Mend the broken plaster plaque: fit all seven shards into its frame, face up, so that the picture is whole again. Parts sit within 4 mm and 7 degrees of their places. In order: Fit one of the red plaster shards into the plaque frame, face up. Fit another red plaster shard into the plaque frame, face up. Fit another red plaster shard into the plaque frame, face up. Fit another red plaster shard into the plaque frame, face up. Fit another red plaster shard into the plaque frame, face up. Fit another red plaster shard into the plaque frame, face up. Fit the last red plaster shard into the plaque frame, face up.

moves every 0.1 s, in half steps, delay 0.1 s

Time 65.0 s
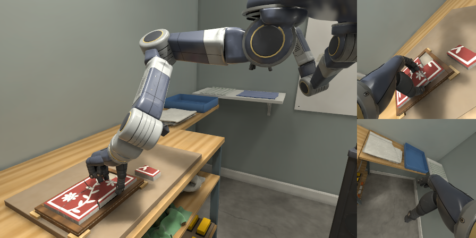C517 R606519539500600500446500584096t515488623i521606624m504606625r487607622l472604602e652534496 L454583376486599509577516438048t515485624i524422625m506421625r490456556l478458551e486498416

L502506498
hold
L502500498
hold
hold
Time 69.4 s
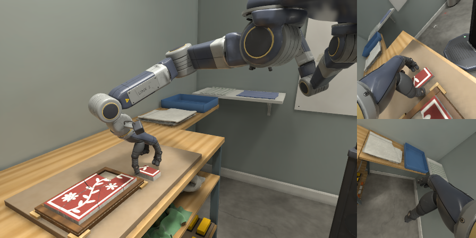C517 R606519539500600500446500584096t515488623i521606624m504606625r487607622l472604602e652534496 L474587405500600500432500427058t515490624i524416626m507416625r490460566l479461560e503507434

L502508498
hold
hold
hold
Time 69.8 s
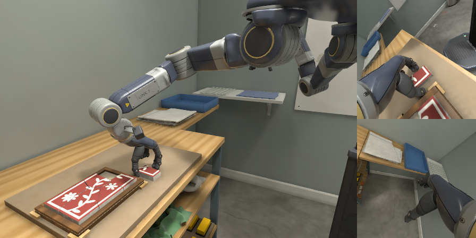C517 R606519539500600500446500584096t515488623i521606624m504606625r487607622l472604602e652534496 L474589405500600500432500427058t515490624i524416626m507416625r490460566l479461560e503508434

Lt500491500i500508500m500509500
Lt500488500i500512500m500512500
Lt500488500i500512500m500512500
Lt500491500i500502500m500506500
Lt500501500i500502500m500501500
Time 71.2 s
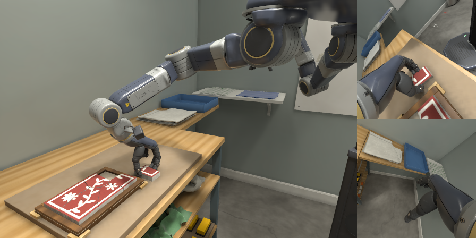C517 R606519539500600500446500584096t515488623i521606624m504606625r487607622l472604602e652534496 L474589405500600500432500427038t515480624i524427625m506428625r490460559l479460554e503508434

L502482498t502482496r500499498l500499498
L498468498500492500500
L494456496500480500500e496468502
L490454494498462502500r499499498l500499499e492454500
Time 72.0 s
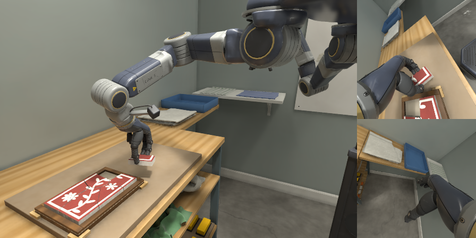C517 R606519539500600500446500584096t515488623i521606624m504606625r487607622l472604602e652534496 L469576404498600497483497401038t515480624i524427625m506428625r490458556l478458551e502495434

L478500491498418504500e508468506
L480498493500418506500e518470513
L480498493500420508500e527470519
L478498491498420508500e533470521
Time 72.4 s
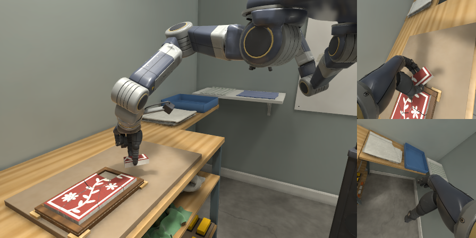C517 R606519539500600500446500584096t515488623i521606624m504606625r487607622l472604602e652534496 L464576402497600496538497407038t515480624i524427625m506428625r490457556l478458551e503490435

L478498491498420506500e539468523
L480498491500420508500e547470527
L478498493500420508500e553470528
L478498493500420508500e555468526
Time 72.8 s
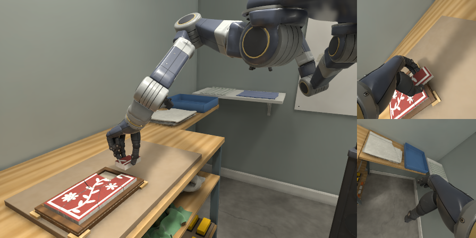C517 R606519539500600500446500584096t515488623i521606624m504606625r487607622l472604602e652534496 L459576400496600493588501453038t515480624i524427625m506428625r490457556l478458551e513482441

L478500493500420510500e553468522
L478500493500420510500e544472515
L478498493500420510500e536474509
L476498493500420510500e520478501
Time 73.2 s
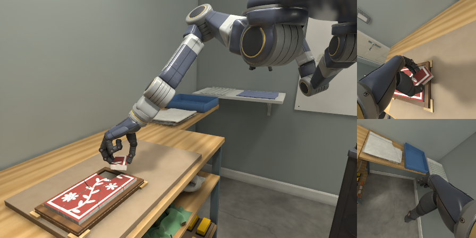C517 R606519539500600500446500584096t515488623i521606624m504606625r487607622l472604602e652534496 L454576399494599491599507513037t515480624i524427625m506428625r490457556l478458551e522475444

L476500493500420510500
L478502495500424510500
L480504495502434510500
L484510495500450508500
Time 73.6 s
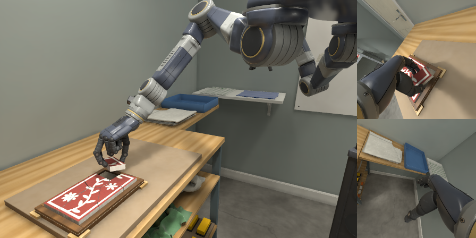C517 R606519539500600500446500584096t515488623i521606624m504606625r487607622l472604602e652534496 L449577397492599489576513564037t515480624i524427625m506428625r490457556l478458551e522474443

L490516496500468504500
L496514498500484502500
L498506496
hold
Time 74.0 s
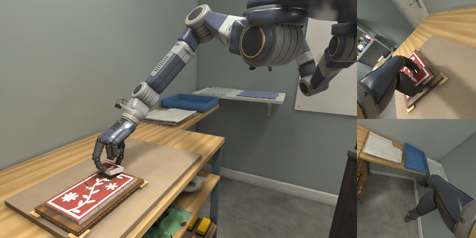C517 R606519539500600500446500584096t515488623i521606624m504606625r487607622l472604602e652534496 L448580397492599487564515575037t515480624i524427625m506428625r490457556l478458551e520478444

hold
hold
L500500498500498500500
L498500500500494500500
L498502500500492500500
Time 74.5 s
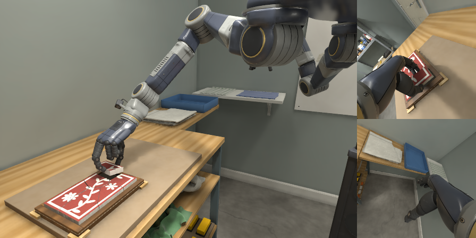C517 R606519539500600500446500584096t515488623i521606624m504606625r487607622l472604602e652534496 L447580397492599487563515576037t515480624i524427625m506428625r490457556l478458551e519478444

L498504498
L500506496
L500506498
L500508498
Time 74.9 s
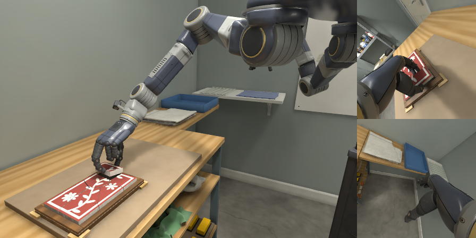C517 R606519539500600500446500584096t515488623i521606624m504606625r487607622l472604602e652534496 L447581397492599487561515578037t515480624i524427625m506428625r490457556l478458551e519479443

L502508496
L502510496
L500510496
L500508498
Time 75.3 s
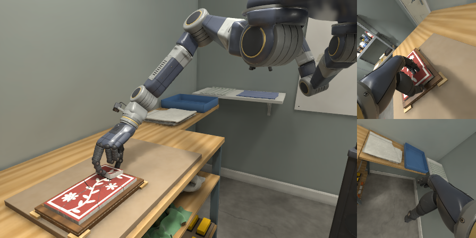C517 R606519539500600500446500584096t515488623i521606624m504606625r487607622l472604602e652534496 L447583397492599487561515578037t515480624i524427625m506428625r490457556l478458551e519481444

hold
hold
hold
Lt501490498i499506499m500505498
Lt500499500i500501500m500501500
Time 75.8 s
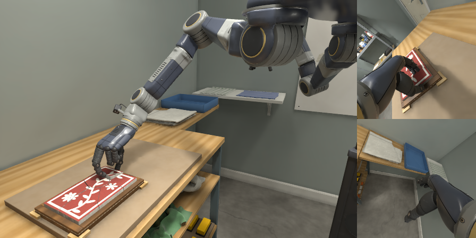C517 R606519539500600500446500584096t515488623i521606624m504606625r487607622l472604602e652534496 L447584397492599487561515578038t515480624i524427625m506428625r490457556l478458551e518482444

Lt500501500i500499500m500499500
Lt500502500i500497500m500497500
Lt500503500i500496500m500496500
hold
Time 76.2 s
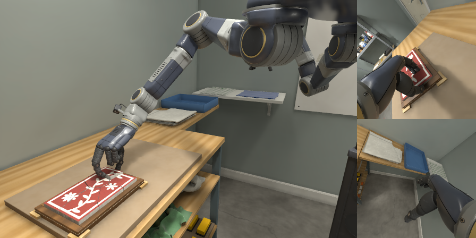C517 R606519539500600500446500584096t515488623i521606624m504606625r487607622l472604602e652534496 L447584397492599487561515578043t515483624i524424625m506425625r490457556l478458551e518482444

Li500498500m500496500r500501502l500501501
Lr500502506l501502505
Lr500502504l501503505
Lt500499500r500503504l500501504
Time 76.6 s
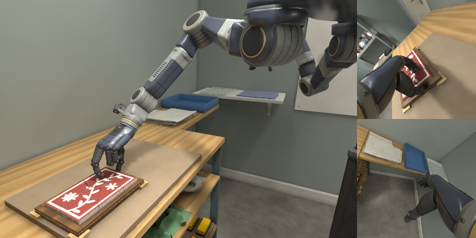C517 R606519539500600500446500584096t515488623i521606624m504606625r487607622l472604602e652534496 L447584397492599487561515578048t515485624i524422625m506421625r490459560l478460555e518482444

Lr500502504l500500503
Ll500500503
hold
Lr500500502
Ll501500501e492494494
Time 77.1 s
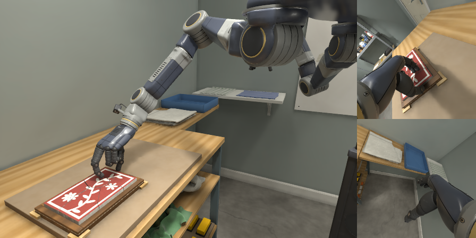C517 R606519539500600500446500584096t515488623i521606624m504606625r487607622l472604602e652534496 L447584397492599487561515578047t515484624i524422625m506421625r490461564l478460558e518482444

Lr500499501e484486489
Lr500499501e482484487
L500498498t500504500i500496500m500497500e482486487
L500488498t500513500i500487500m500488500e488482488
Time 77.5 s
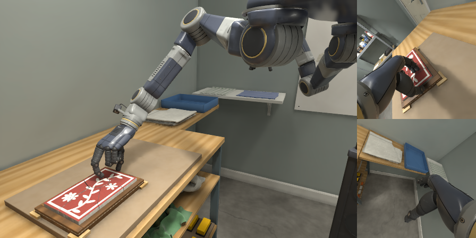C517 R606519539500600500446500584096t515488623i521606624m504606625r487607622l472604602e652534496 L447584397492599487561515578047t515484624i524422625m506421625r490460566l479460559e515478441

L502476498t500521500i500480500m500480500e496472490
L504462496502502500500t501519500i500484500m500481500
L508450488502508500500i500490500
L521446459504526496500i500495500
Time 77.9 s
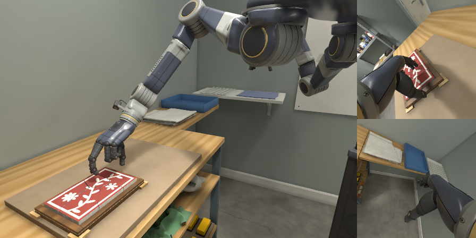C517 R606519539500600500446500584096t515488623i521606624m504606625r487607622l472604602e653534496 L447577396492599488562515577089t515506625i524402626m507401626r490460566l479460559e516470439

L540448429506544492500
L553448410506556492500
L557446406508560490500
L555448412508556490500e466512485
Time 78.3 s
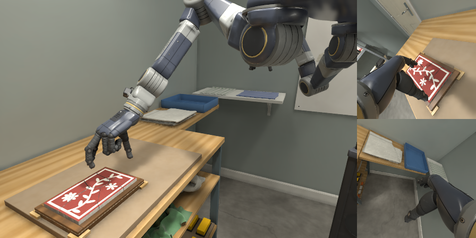C517 R606519539500600500446500584096t515488623i521606624m504606625r487607622l472604602e653534496 L456566381494600493586508551094t515508624i524398626m506399626r490460566l479460559e517464437

L548454422508550492500e445538482
L536466443506540494500e443536480
L525476461506526496500e451514472
L513488480504514498500
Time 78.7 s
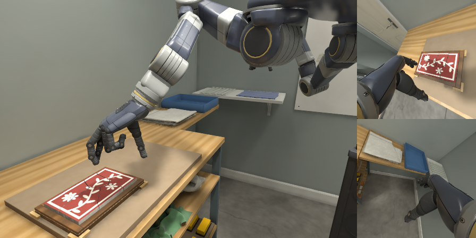C517 R606519539500600500446500584096t515488623i521606624m504606625r487607622l472604602e652534496 L466557366499600499598501520094t515508624i524399626m506399626r490460566l479460559e506469432

L506496492
hold
hold
hold
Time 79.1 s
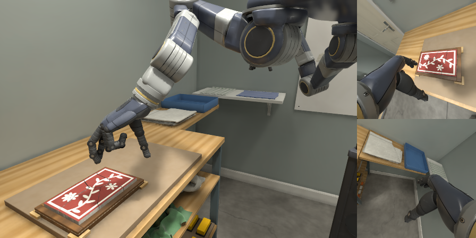C517 R606519539500600500446500584096t515488623i521606624m504606625r487607622l472604602e652534496 L467556365500600500599500516094t515508624i524399626m506399626r490460566l479460559e505469431

hold
hold
L498500496
hold
hold
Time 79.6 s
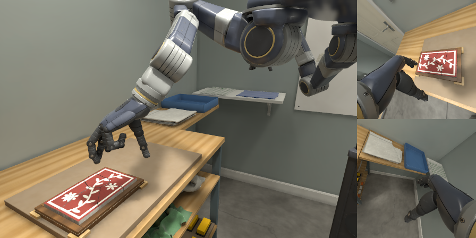C517 R606519539500600500446500584096t515488623i521606624m504606625r487607622l472604602e652534496 L467556365500600500599500516094t515508624i524399626m506399626r490460566l479460559e504470431

L502500498
hold
hold
hold
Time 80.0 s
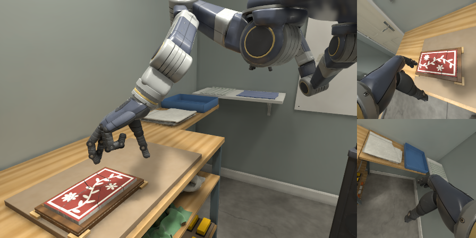C517 R606519539500600500446500584096t515488623i521606624m504606625r487607622l472604602e652534496 L467556365500600500599500516094t515508624i524399626m506399626r490460566l479460559e504470431

hold
hold
hold
hold
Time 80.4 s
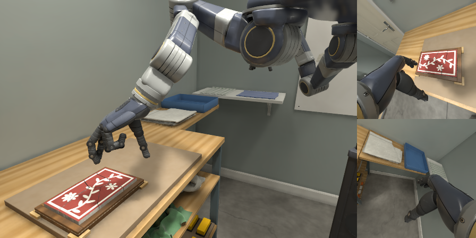C517 R606519539500600500446500584096t515488623i521606624m504606625r487607622l472604602e652534496 L467556365500600500599500516094t515508624i524399626m506399626r490460566l479460559e504470431

done
